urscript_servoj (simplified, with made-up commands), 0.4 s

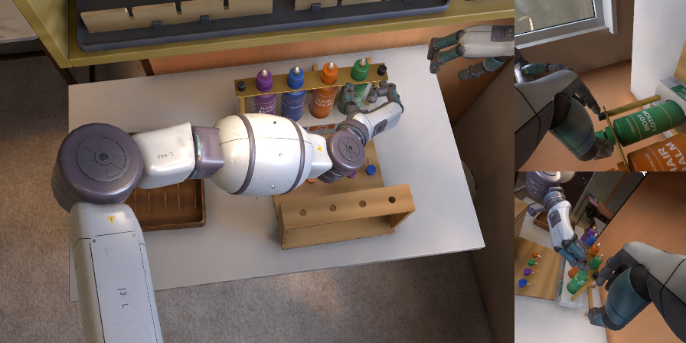R joints 115 66 -97 81 137 -58 -72, 770 -402 267, 14 20 -97, 33 91 23, 44, tips 21 26 153, 30 90 155, 6 91 154. L joints 118 12 -117 101 -1 -44 33, 776 -234 209, 92 -3 -38, 3 100 1, 36, tips 21 -20 153, 21 -96 154, 9 -55 93. Torso joints 481. Base. Camera 263 77 1195, 33 -4 -94, -13 -99 0
right: servoj([2.0124, 1.1546, -1.6947, 1.4107, 2.3954, -1.0128, -1.2507])
right: rq_move(160)
right: set_thumb([0.021, 0.026, 0.153])
right: set_index([0.030, 0.090, 0.155])
right: set_middle([0.006, 0.091, 0.154])
left: servoj([2.0610, 0.2098, -2.0458, 1.7657, -0.0125, -0.7669, 0.5762])
left: rq_move(179)
left: set_thumb([0.021, -0.020, 0.153])
left: set_index([0.021, -0.096, 0.154])
left: set_middle([0.009, -0.055, 0.093])
set_torso([0.481])
set_base([0.000, 0.000, 0.0000])

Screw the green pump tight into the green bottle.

right: servoj([2.0242, 0.9806, -1.6869, 1.2733, 2.3938, -1.2283, -1.4081])
right: set_middle([0.006, 0.090, 0.154])
left: servoj([1.9696, 0.2429, -2.0436, 1.7392, -0.1522, -0.7032, 0.6010])
left: set_index([0.021, -0.097, 0.154])
